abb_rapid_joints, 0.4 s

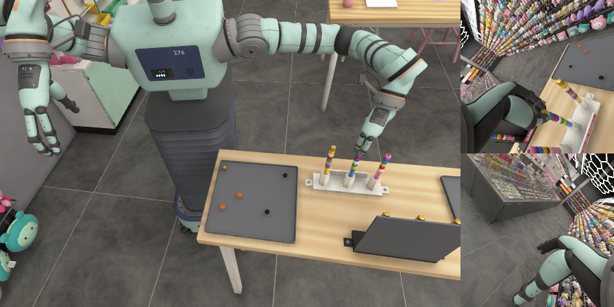R joints 138 56 -89 88 -112 99 -149, 527 -84 1251, 0 0 -100, 100 0 0, 81, tips 13 -10 103, 18 89 104, 3 90 105. L joints -14 78 40 98 129 -92 -5, 384 524 993, 0 0 -100, -86 51 0, 5, tips 14 -30 104, 20 -48 106, 6 -47 106. Torso joints 215. Base. Camera 866 248 1592, -62 -9 -78, -3 100 -9
T_ROB_R: MoveAbsJ [138.0,56.2,-88.9,88.0,-112.1,98.9,-149.0], vmax, fine, tool0;
T_ROB_R: g_MoveTo 80.6;
T_ROB_R: Set_thumb [12.6,-10.3,103.3];
T_ROB_R: Set_index [17.8,89.0,104.3];
T_ROB_R: Set_middle [3.4,89.6,105.3];
T_ROB_L: MoveAbsJ [-14.1,78.1,40.1,98.5,129.3,-91.9,-5.0], vmax, fine, tool0;
T_ROB_L: g_MoveTo 5.3;
T_ROB_L: Set_thumb [13.8,-30.0,104.3];
T_ROB_L: Set_index [20.0,-48.5,105.6];
T_ROB_L: Set_middle [5.6,-47.2,105.8];
Set_torso [215.1];
Set_base [0.0,0.0,0.0];

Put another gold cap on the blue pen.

T_ROB_R: MoveAbsJ [138.0,56.3,-88.9,88.4,-112.1,98.9,-148.8], vmax, fine, tool0;
T_ROB_L: MoveAbsJ [-4.7,81.9,30.0,87.6,146.4,-104.9,-24.7], vmax, fine, tool0;
T_ROB_L: g_MoveTo 0.0;
T_ROB_L: Set_thumb [13.8,-33.1,103.3];
T_ROB_L: Set_index [20.0,-46.5,104.6];
T_ROB_L: Set_middle [5.6,-45.3,104.9];
